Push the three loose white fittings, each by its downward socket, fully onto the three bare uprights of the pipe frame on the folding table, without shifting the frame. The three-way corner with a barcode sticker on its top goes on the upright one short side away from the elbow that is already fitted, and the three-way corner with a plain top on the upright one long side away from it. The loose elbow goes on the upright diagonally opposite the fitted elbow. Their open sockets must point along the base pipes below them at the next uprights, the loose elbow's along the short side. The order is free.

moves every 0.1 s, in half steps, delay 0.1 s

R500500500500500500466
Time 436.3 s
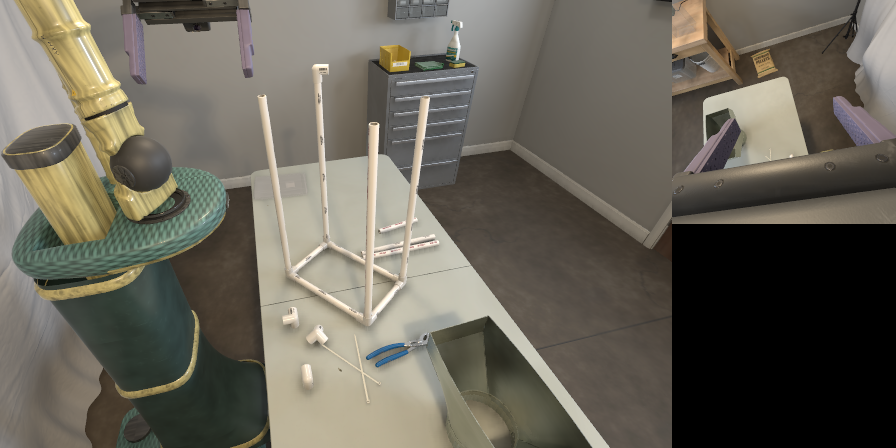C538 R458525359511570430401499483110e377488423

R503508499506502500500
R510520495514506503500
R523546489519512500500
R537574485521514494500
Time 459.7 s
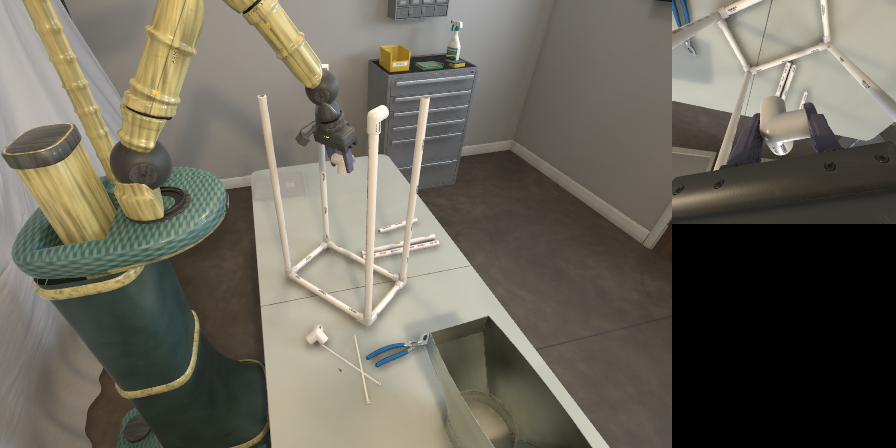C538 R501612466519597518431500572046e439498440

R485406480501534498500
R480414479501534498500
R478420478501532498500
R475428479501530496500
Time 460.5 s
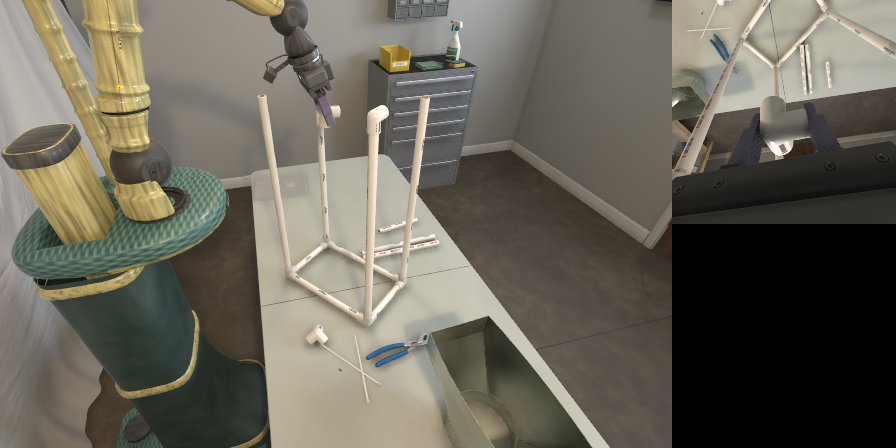C538 R492577458529595508472500596046e409487427

R463454490501528496500
R460456493499528496500
R459460497499528496500
R458464501501530498500
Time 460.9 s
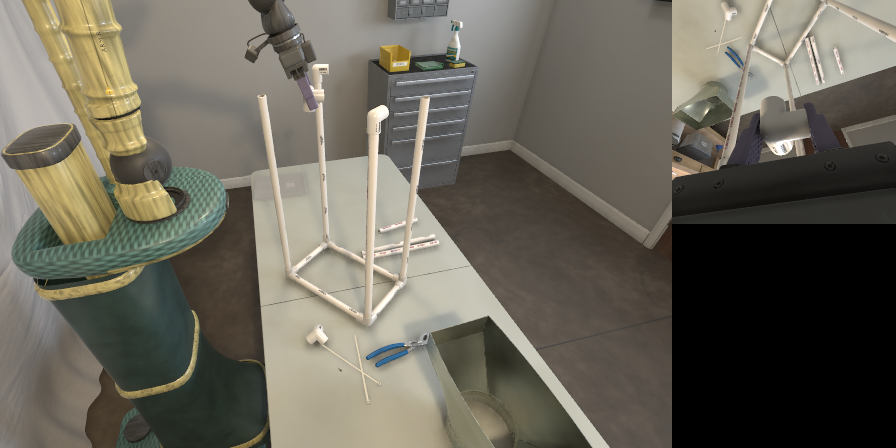C538 R484566455533594502493500600046e400486418

R457466503501532498500
R453468508499532496500
R455472515499532496500
R458476526499532497500
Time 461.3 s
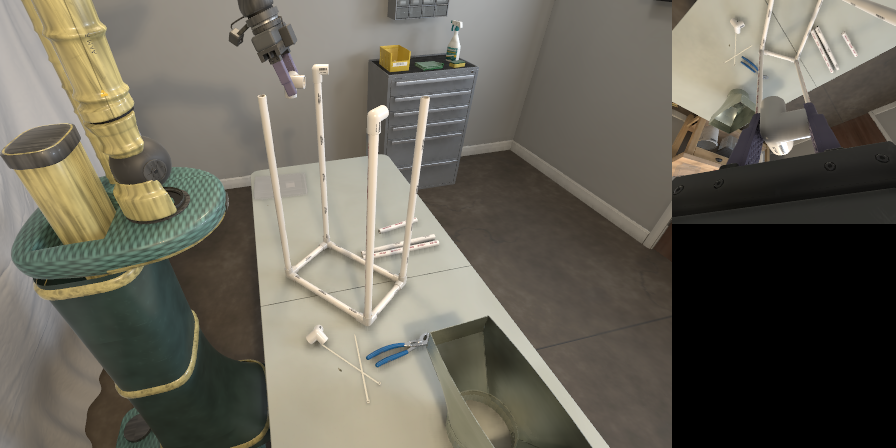C538 R474559456535593494517500599046e394486413

R456480530501534498500
R455486535501534498500
R457490541499534497500
R463498542499532497500
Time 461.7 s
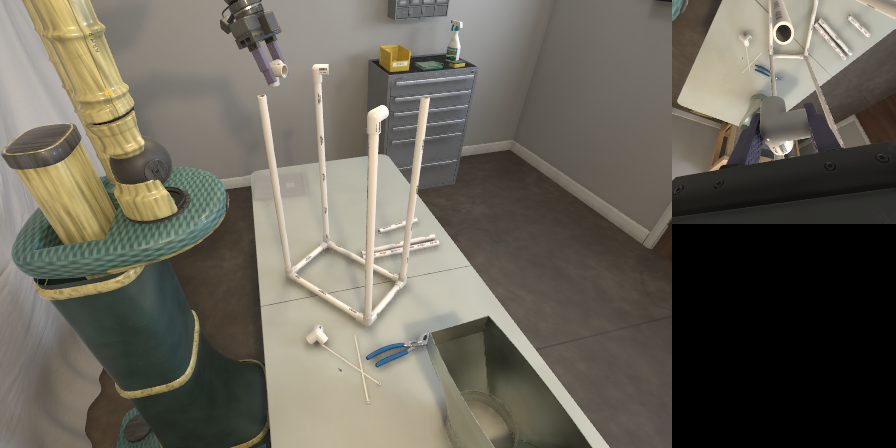C538 R465555462535593485541500591046e393486414

R469506542500528500500
R478514535500522500500
R485520525500516500500
R493516515
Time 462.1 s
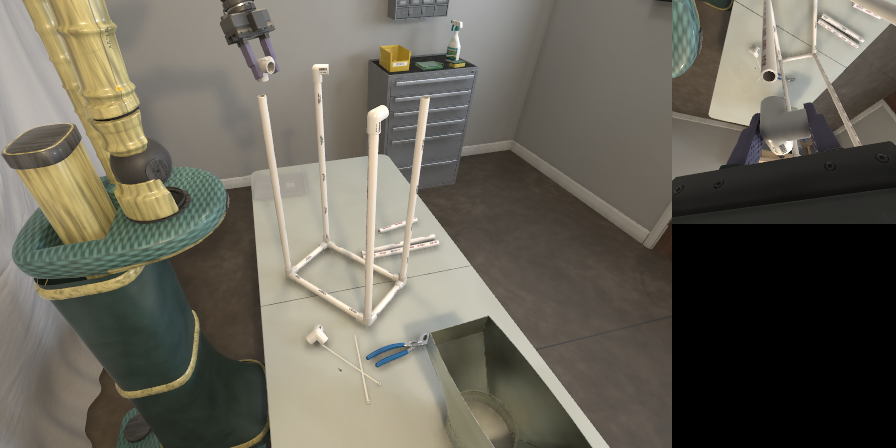C538 R458556471532592477559500581046e397486421

hold
hold
hold
hold
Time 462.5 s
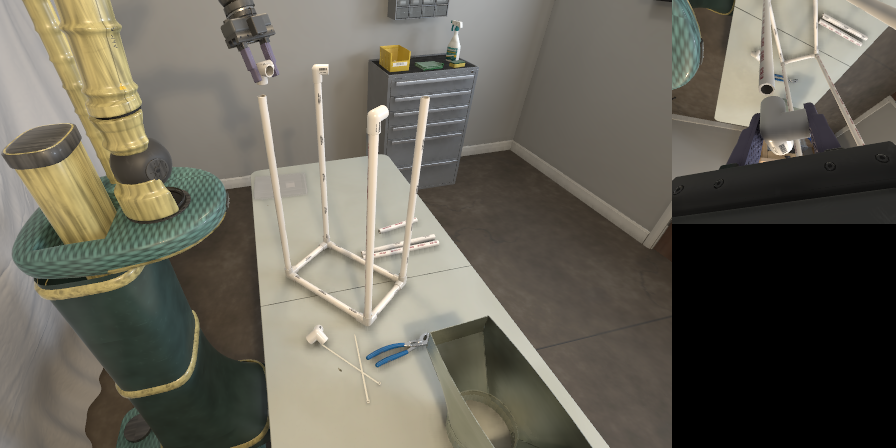C538 R457558473531592476562500579046e398486423

R495516496
R490530492
R494528494
R499520497
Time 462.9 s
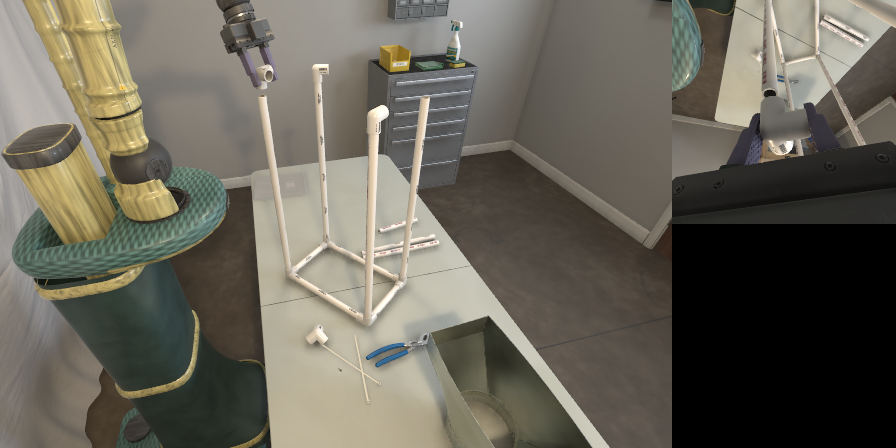C538 R456561472531592476562500579046e398486423

R500518500
R500518500
R496520499
R498528499
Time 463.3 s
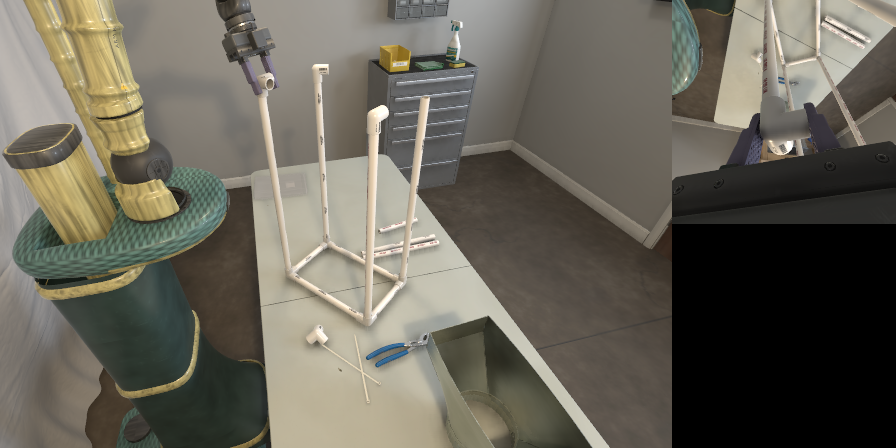C538 R456565472530592476561500579046e398486423

R504538501
R508546501
R508554501
R503502503500500500500
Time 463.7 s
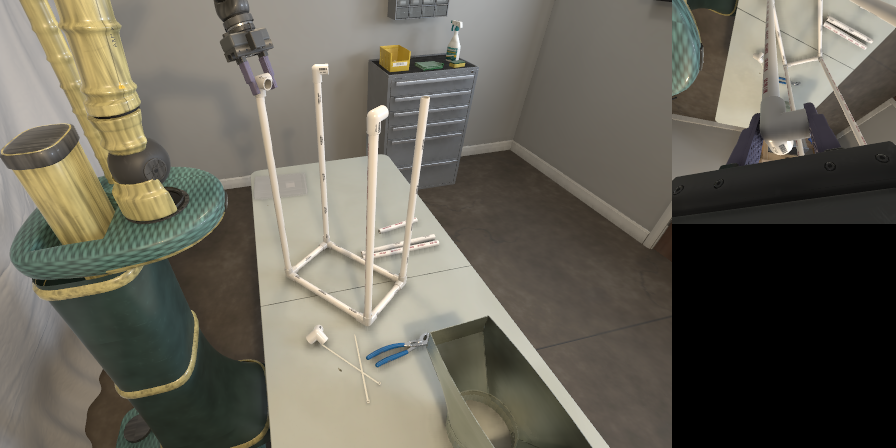C538 R455565472530592475561501579046e399486424

R504496506
hold
hold
hold
